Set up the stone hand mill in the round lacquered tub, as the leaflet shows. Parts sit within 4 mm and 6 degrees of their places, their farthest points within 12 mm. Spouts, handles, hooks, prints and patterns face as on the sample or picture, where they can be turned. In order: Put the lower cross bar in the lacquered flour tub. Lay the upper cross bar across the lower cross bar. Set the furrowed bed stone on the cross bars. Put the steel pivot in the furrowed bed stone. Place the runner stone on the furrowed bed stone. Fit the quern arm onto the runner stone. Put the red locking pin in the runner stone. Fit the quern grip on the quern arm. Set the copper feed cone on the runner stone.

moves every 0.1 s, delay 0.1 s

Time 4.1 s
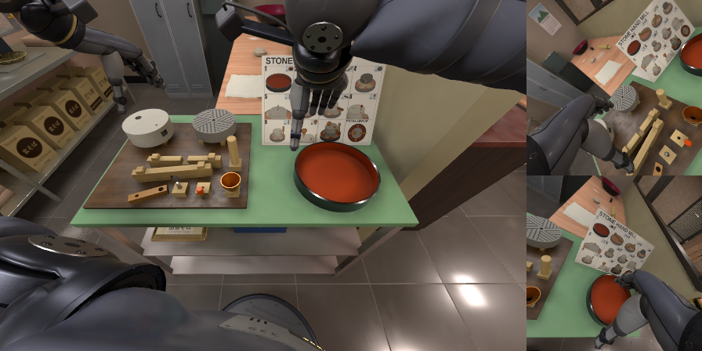C551 R519554327500600500534500594096t515488623i521606624m504606625r487607622l472604602e588518285 L433552351500600500466500406096t515512623i521394624m504394625r487393622l472396602e373549287 E520551

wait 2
Li501500500r500511501l500502501
Li502500500m501500500r500542494l502524507
Li502500500m502500500r502563467l506554496
Lr503550448l507560468
Ll505537455
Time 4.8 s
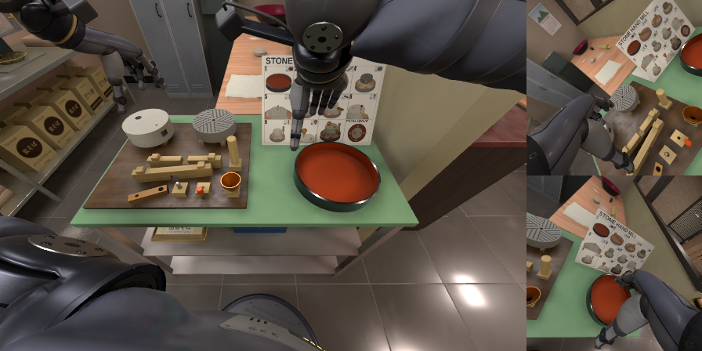C551 R519554327500600500534500594096t515488623i521606624m504606625r487607622l472604602e588518285 L433552351500600500466500406096t515512623i523395624m505394625r488439612l474425609e373549287 E520551

Ll501510465
Ll500500486
Lr500499495l500499494
hold
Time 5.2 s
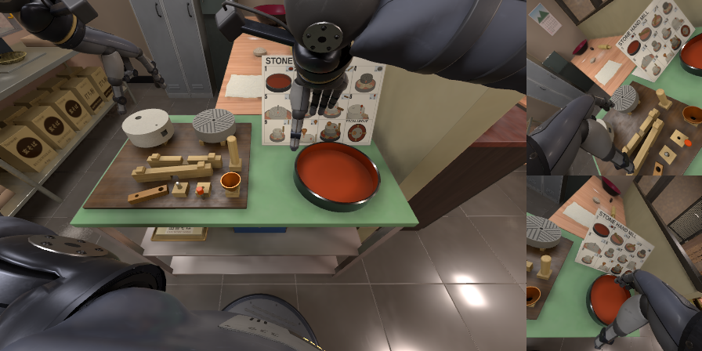C551 R519554327500600500534500594096t515488623i521606624m504606625r487607622l472604602e588518285 L433552351500600500466500406096t515512623i523394624m506394625r490461570l478462563e373549287 E520551

Ri501500500r500489501l500498501 Lr500500498
Ri502500500m501500500r500458494l502476507 Lr500500499
Ri502500500m502500500r502437467l506446496
Rm502500500r503451448l507440468
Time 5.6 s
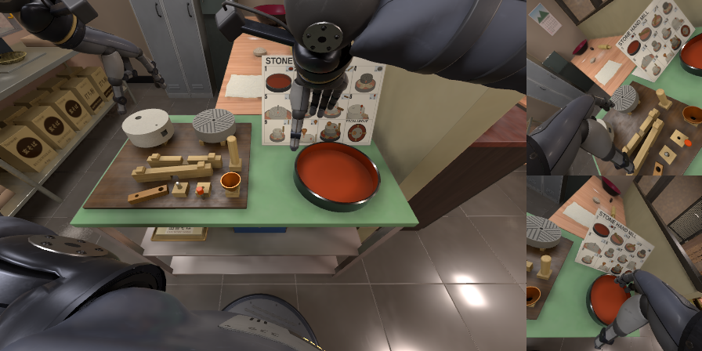C551 R519554327500600500534500594096t515488623i522605624m504606625r487589622l472597606e588518285 L433552351500600500466500406096t515512623i523394624m506394625r490460567l479461560e373549287 E520551

Rl505463455
Rl501490465
Rl500500486
Rr500500495l500501494
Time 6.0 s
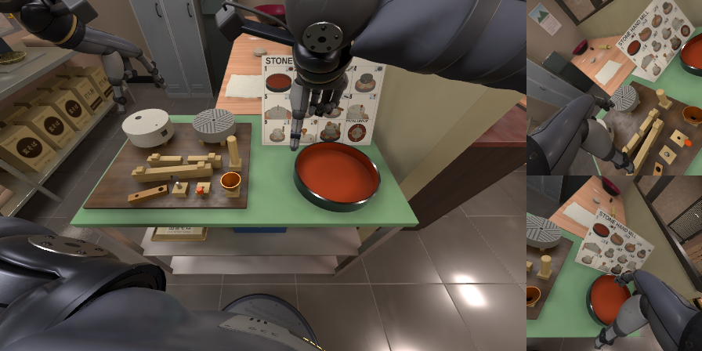C551 R519554327500600500534500594096t515488623i523606624m506606625r490540571l479538566e588518285 L433552351500600500466500406096t515512623i523394624m506394625r490460566l479461560e373549287 E520551

hold
hold
L501501499
L502501498500499499500
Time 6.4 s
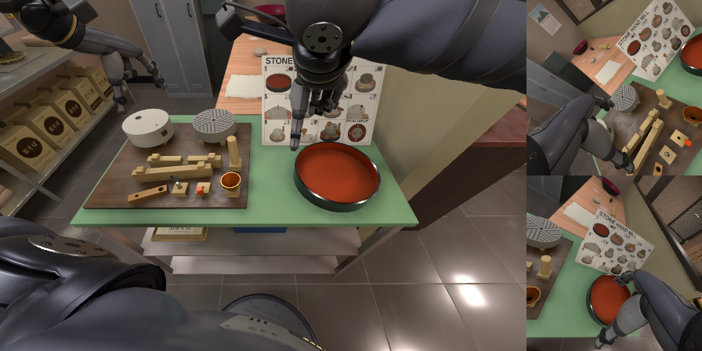C551 R519554327500600500534500594096t515488623i523606624m506606625r490540566l479539560e588518285 L433552351500600500466500406096t515512623i523394624m506394625r490460566l479461560e373549287 E520551

L503501498e501505505
Re500498500 L504501498e503506506
Re500499499 L505501497499500500500e503506507
L507501497e502504508
